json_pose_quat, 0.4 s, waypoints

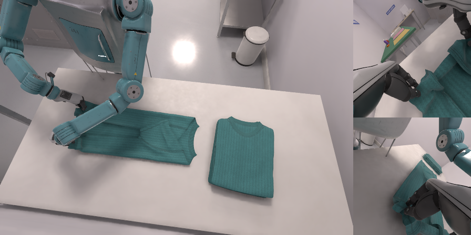R 362 -6 70, 0 1 -100, -18 98 1, 0, tips 14 33 125, 21 47 125, 2 47 125. L 547 37 70, 1 -1 -100, -28 96 -1, 0, tips 16 -34 125, 22 -50 126, 2 -48 125. Base. Camera 579 578 860, -38 -12 -92, -34 94 1
{"right": {"position": [0.362, -0.006, 0.070], "rotation": [0.000, -0.091, 0.996, 0.003], "gripper": 0.000, "thumb": [0.014, 0.033, 0.125], "index": [0.021, 0.047, 0.125], "middle": [0.002, 0.047, 0.125]}, "left": {"position": [0.547, 0.037, 0.070], "rotation": [0.005, -0.139, 0.990, -0.004], "gripper": 0.000, "thumb": [0.016, -0.034, 0.125], "index": [0.022, -0.050, 0.126], "middle": [0.002, -0.048, 0.125]}, "base": [0.000, 0.000, 0.000]}

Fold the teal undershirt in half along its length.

{"right": {"position": [0.361, -0.004, 0.072], "rotation": [0.000, -0.091, 0.996, 0.004], "thumb": [0.018, 0.066, 0.111], "index": [0.018, 0.028, 0.115], "middle": [0.005, 0.038, 0.120]}, "left": {"position": [0.547, 0.038, 0.072], "rotation": [0.005, -0.140, 0.990, -0.004], "thumb": [0.019, -0.069, 0.110], "index": [0.018, -0.028, 0.115], "middle": [0.005, -0.039, 0.120]}}
